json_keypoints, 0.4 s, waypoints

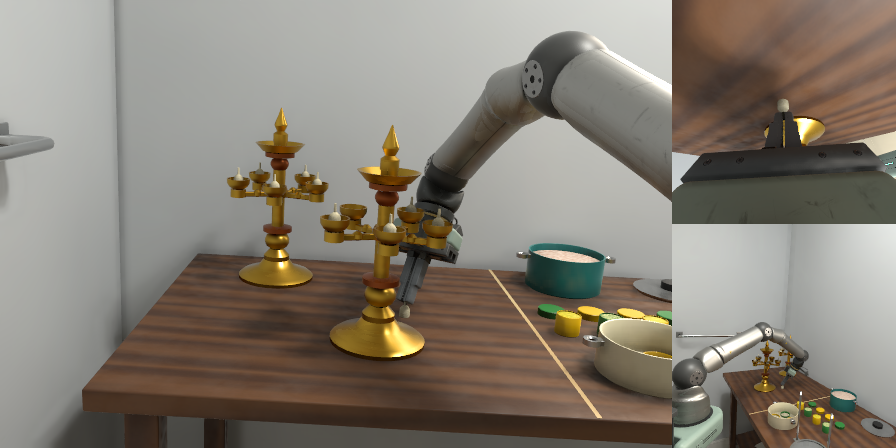R 621 -197 37, -10 49 -86, -98 -20 0, 3. Base. Camera -4 566 376, 71 -67 -23, -68 -73 5
{"arm": {"points": [633.0, -256.2, 140.8, 631.7, -194.9, 37.0, 609.4, -199.5, 37.1]}, "base": [0.0, 0.0, 0.000]}

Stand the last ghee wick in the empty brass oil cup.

{"arm": {"points": [662.6, -236.3, 286.6, 661.1, -179.7, 180.1, 637.9, -185.4, 180.0]}}
